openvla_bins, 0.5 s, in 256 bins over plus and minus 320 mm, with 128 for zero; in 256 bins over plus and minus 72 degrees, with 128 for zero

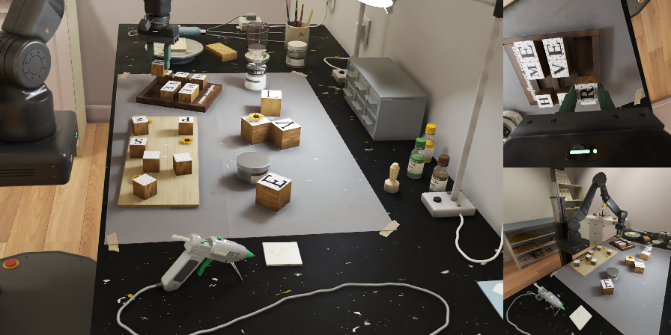R -276 -310 1883, -5 87 49, -97 -15 18, 37. Base. Camera 764, 5 -87 -49

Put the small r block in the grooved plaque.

129 138 134 131 123 137 63 128 128 128
